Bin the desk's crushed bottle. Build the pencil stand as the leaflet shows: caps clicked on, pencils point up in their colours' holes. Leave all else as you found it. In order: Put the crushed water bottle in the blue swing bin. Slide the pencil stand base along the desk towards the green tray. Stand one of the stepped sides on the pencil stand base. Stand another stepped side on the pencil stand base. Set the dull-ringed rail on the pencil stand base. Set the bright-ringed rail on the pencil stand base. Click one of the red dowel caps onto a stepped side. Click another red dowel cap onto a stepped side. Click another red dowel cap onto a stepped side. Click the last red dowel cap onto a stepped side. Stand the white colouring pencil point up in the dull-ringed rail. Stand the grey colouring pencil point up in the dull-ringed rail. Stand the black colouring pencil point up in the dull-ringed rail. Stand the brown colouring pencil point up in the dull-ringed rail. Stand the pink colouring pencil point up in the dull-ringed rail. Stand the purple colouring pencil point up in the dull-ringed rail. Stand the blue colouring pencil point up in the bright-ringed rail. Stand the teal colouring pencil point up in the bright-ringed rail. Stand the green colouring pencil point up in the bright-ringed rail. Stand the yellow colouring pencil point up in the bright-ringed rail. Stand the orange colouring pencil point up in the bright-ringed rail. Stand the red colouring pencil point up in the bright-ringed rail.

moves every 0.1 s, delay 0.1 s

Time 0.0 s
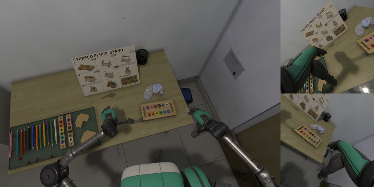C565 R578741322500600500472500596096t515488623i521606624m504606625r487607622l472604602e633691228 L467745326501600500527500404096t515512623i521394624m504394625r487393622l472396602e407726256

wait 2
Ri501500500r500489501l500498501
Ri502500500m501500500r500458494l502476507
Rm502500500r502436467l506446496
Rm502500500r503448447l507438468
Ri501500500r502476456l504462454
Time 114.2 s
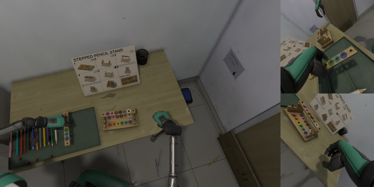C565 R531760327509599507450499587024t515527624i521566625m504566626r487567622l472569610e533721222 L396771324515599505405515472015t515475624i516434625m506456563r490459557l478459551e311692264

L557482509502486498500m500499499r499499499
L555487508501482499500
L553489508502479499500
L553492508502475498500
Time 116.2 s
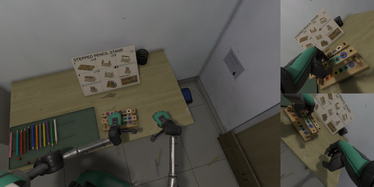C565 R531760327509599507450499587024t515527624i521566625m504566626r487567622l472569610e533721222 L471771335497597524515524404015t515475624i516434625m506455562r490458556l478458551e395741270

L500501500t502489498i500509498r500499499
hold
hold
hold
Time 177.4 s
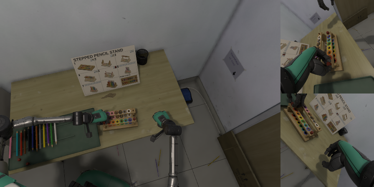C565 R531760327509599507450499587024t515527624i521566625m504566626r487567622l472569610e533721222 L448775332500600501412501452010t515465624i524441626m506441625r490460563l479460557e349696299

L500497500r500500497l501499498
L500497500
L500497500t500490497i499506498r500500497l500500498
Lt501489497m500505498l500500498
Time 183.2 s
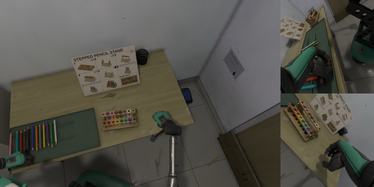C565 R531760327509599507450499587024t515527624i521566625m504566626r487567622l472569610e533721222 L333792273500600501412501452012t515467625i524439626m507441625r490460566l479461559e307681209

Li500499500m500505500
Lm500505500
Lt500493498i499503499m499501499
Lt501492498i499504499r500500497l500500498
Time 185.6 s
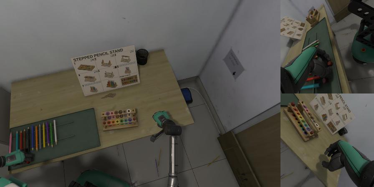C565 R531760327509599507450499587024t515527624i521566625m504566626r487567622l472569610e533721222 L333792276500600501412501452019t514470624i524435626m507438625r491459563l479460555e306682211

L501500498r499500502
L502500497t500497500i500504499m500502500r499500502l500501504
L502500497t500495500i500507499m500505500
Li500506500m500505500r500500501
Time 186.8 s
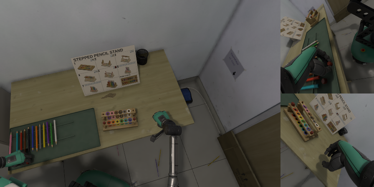C565 R531760327509599507450499587024t515527624i521566625m504566626r487567622l472569610e533721222 L333792275500600501412501452007t514465624i524440626m506445624r490460565l479461558e306681210

Lt503495499m500499501r500500497l501500498
Lt503494499m500500501r500500497l500500498
Lr500500497l500500498
Lt503495499i498506498m501500500r500500497l500500498
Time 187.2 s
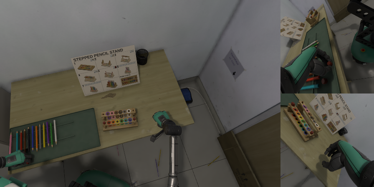C565 R531760327509599507450499587024t515527624i521566625m504566626r487567622l472569610e533721222 L333792275500600501412501452007t514465624i525441626m506446624r490460561l479460555e306681210

L500497500t503496499m500499500r500499498l500499498
L502483501499500500500l500499499
L507469504498500500500m500499500r500498500
L524468514493500498500l500500501
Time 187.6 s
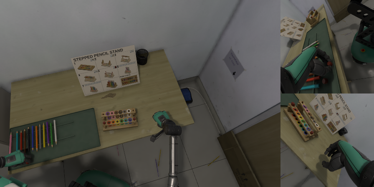C565 R531760327509599507450499587024t515527624i521566625m504566626r487567622l472569610e533721222 L334790275500600501412500452008t514466624i524441626m506445624r490459559l479459553e306679210

L543475525487500496500t502494498
L556483531484500495500t502495498i499505498
L560489532484500496500t502495499
L561491532486500496500
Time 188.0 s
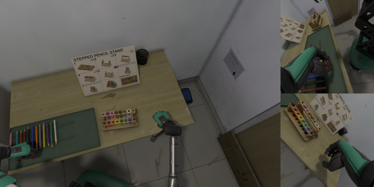C565 R531760327509599507450499587024t515527624i521566625m504566626r487567622l472569610e533721222 L353778284505598482412496452008t515466624i524441626m506445624r490458559l478459554e303672232

L561491532488500496500
L560491531490500497500
L560491531493499498500
L560491531496499498500t502493498i499506499
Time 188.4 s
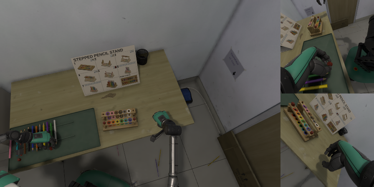C565 R531760327509599507450499587024t515527624i521566625m504566626r487567622l472569610e533721222 L376775295509594467411492454008t515466625i524441626m506445624r490458559l478459554e305678251

L560491530t502492498m500501500r500500499l500500499
L560490530t502491497i499507498r500500498l500499498
L561490530t502491497i498508497m500502499
L561491530t503490497i498509497m500502499r500499498e536513546
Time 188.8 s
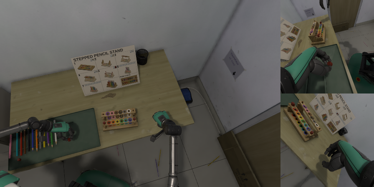C565 R531760327509599507450499587024t515527624i521566625m504566626r487567622l472569610e533721222 L405770309511592463412492454007t514465624i524441626m506446624r490458558l478459553e317690275

L561491531t503490497i498509497m500502499l500500499
L560490531
L560491530r499500499
L560491530503500501500
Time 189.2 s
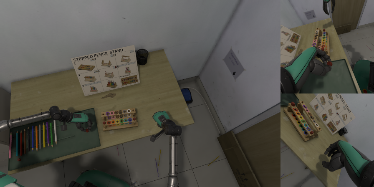C565 R531760327509599507450499587024t515527624i521566625m504566626r487567622l472569610e533721222 L431766322511592463412492454006t514465624i524441626m506447624r490457557l478459551e336694293

L560491530505500501500
L560491529507499502500e556498524
L561490529510499502500e559494520
L561490529513500503500e561493515
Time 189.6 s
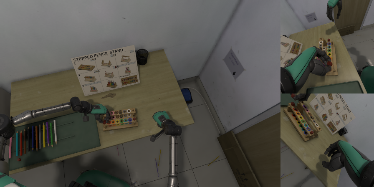C565 R531760327509599507450499587024t515527624i521566625m504566626r487567622l472569610e533721222 L457762334508595469412493453006t514465624i524441626m506447623r489457556l478459551e360694303

L561491529515500504500e563493509
L561491529517500505500e568492503
L558492528518500505500
L544501521514500503500
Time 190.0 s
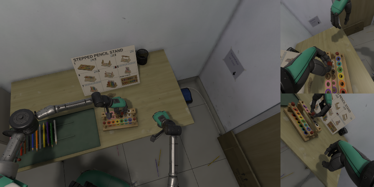C565 R531760327509599507450499587024t515527624i521566625m504566626r487567622l472569610e533721222 L483758346503599489412497453006t514465624i524441626m506447623r489457556l478459551e389691304

L527510513510499502500
L510514507
L501511504
L498508502i498510496
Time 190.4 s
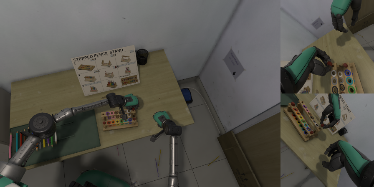C565 R531760327509599507450499587024t515527624i521566625m504566626r487567622l472569610e533721222 L493761351500600500412500452006t514465624i524441626m506447623r489457556l478459551e399694301

hold
hold
L500500500
hold
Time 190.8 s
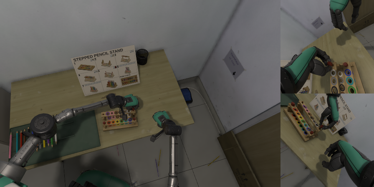C565 R531760327509599507450499587024t515527624i521566625m504566626r487567622l472569610e533721222 L493763351500600501412500452006t514465624i524441626m506447623r489457556l478459551e399694301

hold
L499502500
L499505501501501499500
L499507501
L499506501
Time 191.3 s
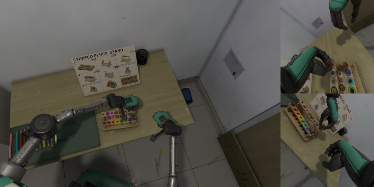C565 R531760327509599507450499587024t515527624i521566625m504566626r487567622l472569610e533721222 L493764351501600502412502453006t514465624i524441626m506447623r489457556l478459551e399696301

L499505500
L500505500
hold
L500501499
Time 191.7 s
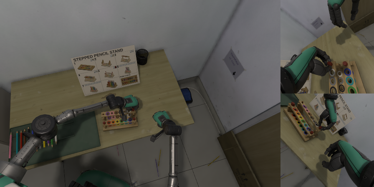C565 R531760327509599507450499587024t515527624i521566625m504566626r487567622l472569610e533721222 L493766352501600502412502453006t514465624i524441626m506447623r489457556l478459551e399697300

Lt504490497m500499500
hold
hold
hold
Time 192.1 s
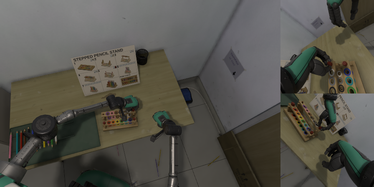C565 R531760327509599507450499587024t515527624i521566625m504566626r487567622l472569610e533721222 L493767351501600502412502453006t514465624i524441626m506446623r489457556l478459551e399697300

L500500500t503493498i498508498m500501500
Lt501497499i499503499m500501500
Lt500501500i500499500m500499500
Lt500501500m500498500
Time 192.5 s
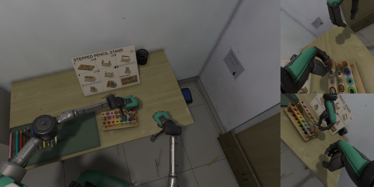C565 R531760327509599507450499587024t515527624i521566625m504566626r487567622l472569610e533721222 L493767352501600502412502453007t514466624i524440626m506447624r489457556l478459551e399697300

Lt500502500i500498500m500497500
Lt500502500i500498500m500497500
Lt500505500i500495500m500493501r500501501l500501501
Lt500503500i500497499m500493501r500501504l501501504
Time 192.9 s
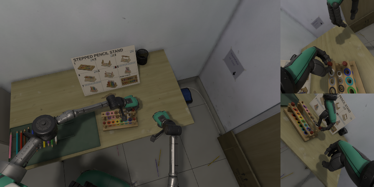C565 R531760327509599507450499587024t515527624i521566625m504566626r487567622l472569610e533721222 L493767351501600502412502453013t514468624i524438626m506443623r489457556l478459551e399697300

Lm500494501l501501503
Lt501501500m500496501r500501507l501501505
L500498500l501501504
L501490501r500501505l501501504
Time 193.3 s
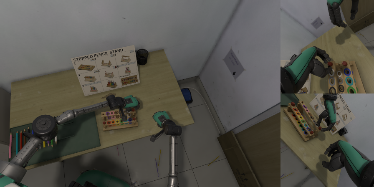C565 R531760327509599507450499587024t515527624i521566625m504566626r487567622l472569610e533721222 L493767351501600502412502453020t514471624i524435625m506436625r490459561l478460555e399697300

L504484502
L510488504
L515497504499500501500l500500501
L512506502
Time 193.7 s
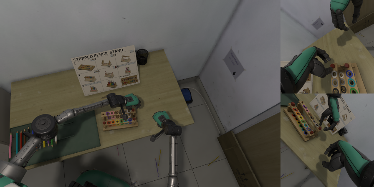C565 R531760327509599507450499587024t515527624i521566625m504566626r487567622l472569610e533721222 L496762353501600501412502453021t515471624i524435625m506435625r490460566l479461559e404696298

L505511501
L500514501
L498517500
L498519500
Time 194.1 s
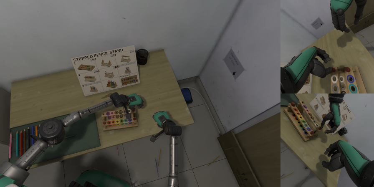C565 R531760326509599507450499587024t515527624i521566625m504566626r487567622l472569610e533721222 L498764353500600501412501453021t516471624i524435625m506435625r490460566l478461560e408697296

L499520500500500500500t499502501
L499520501t499504502
L498518501t498506503
L496507501t498509504
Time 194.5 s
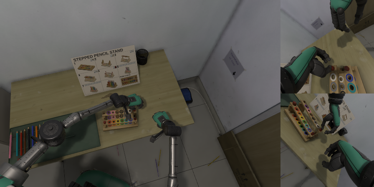C565 R531759326509599507450499587024t515527624i521566625m504566626r487567622l472569610e533721222 L498765353501600501412501452015t516465622i524435625m506435625r490460566l478461560e409698296

L494497500t498511504e484491510
L490497496t498511503e477490512
L486502493
L489507493t501499499
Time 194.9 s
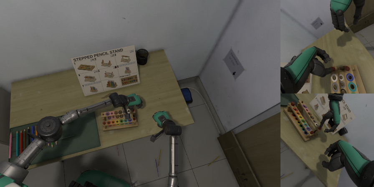C565 R532760327509599506450499587024t515527624i521566625m504566626r487567622l472569610e533721222 L496764352500600501412500452025t514475626i524435625m506435625r490460566l478461560e401695300

L495511496t501496499
L500508499
L500504500
hold
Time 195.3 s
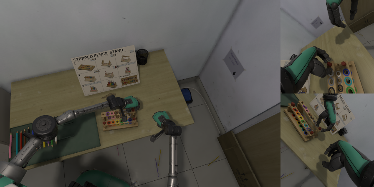C565 R531760326509599507450499587024t515527624i521566625m504566626r487567622l472569610e533721222 L493767351501600501412501452022t515473625i524435625m506435625r490460566l478461560e400697300

Lt500495499i500501500m500503500
L500499500t500493499i500504500m500505500
hold
Lt500496500i500504500m500505500
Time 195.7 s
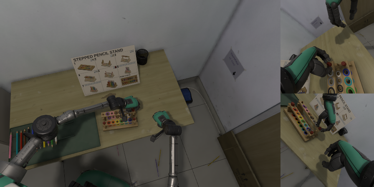C565 R531760327509599507450499587024t515527624i521566625m504566626r487567622l472569610e533721222 L493767351501600501412501452015t515468624i524437625m506439625r490460566l478461560e400697300

Lt500501500i500504500m500505500
Lm500501500
Lt501497499i499500500m500501499
Lt501491498i499500500m500502499r500500499l501500499
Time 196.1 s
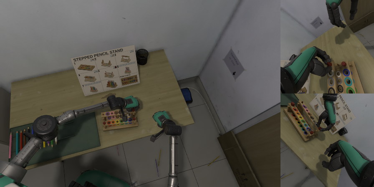C565 R531760327509599507450499587024t515527624i521566625m504566626r487567622l472569610e533721222 L493767351501600501412501452012t515468624i524441625m506442626r490460566l478461560e400697300

Lt501488497i499502499m500504498r500500497l501500497
Lt501492498
Lr500500497l501500497
L500499500r500500497l501499497
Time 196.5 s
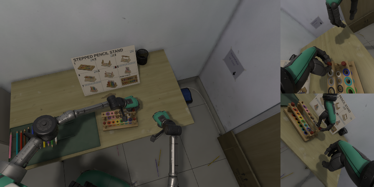C565 R531760327509599507450499587024t515527624i521566625m504566626r487567622l472569610e533721222 L493767351500600501412501452010t515466624i524440625m506441625r490460563l479461557e400697300

L500498500
L500497500r500500497l500500498
L500497500t500493498r500499497l500500498
hold
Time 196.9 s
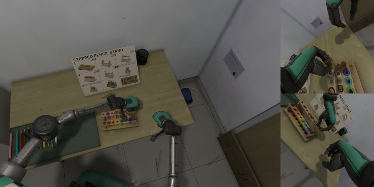C565 R531760327509599507450499587024t515527624i521566625m504566626r487567622l472569610e533721222 L493767351500600501412501452010t515466624i524440625m506442625r490460559l479461554e400697300

hold
Lr500499498l500499499
hold
Lt501491497i499504498m499505498l500499499
L500502499t501490497i499505499r500499499l500499499
L500504499t501492498i499504499m500504499
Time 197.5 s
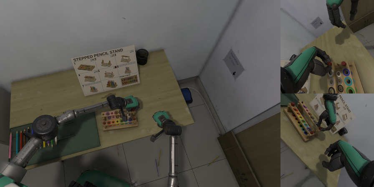C565 R531760327509599507450499587024t515527624i521566625m504566626r487567622l472569610e533721222 L493767351500600501412501452010t515466624i524440625m506442625r490458557l478459552e400697300

Lt500497500i500501500m501501500
L500500500t500501500i500499500m501499500r500501500l500501501
R500500500 L499499500t500501500i500498500m500498500
L499495500t500502500i500497500m500498500
L496483498t500503500i500497500m500497500
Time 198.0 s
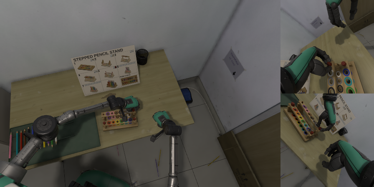C565 R531760327509599507450499587024t515527624i521566625m504566626r487567622l472569610e533721222 L493767351501600501412501452013t514467624i524439625m507441625r490459557l478459552e400697300

L490472495t500503500i500497500m500497500
L470475488500501500500i500499500m500496500r500501502l501500502e456477514
L450486479r500500504l501502503e438478513
L439494474499502500500t501501500r500501503l501501505e429484506
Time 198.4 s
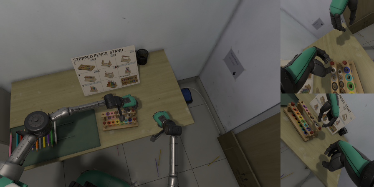C565 R532760327509599507450499587024t515527624i521566625m504566626r487567622l472569610e533721222 L485758347500600502412501453019t514470624i524436625m507436626r490459558l478460553e383688305

L438496472499503500500r500500506e431488498
L438498472i500499500l500500503e435491492
L439499472499502501500r500500504
L439501473498503501500l500500502
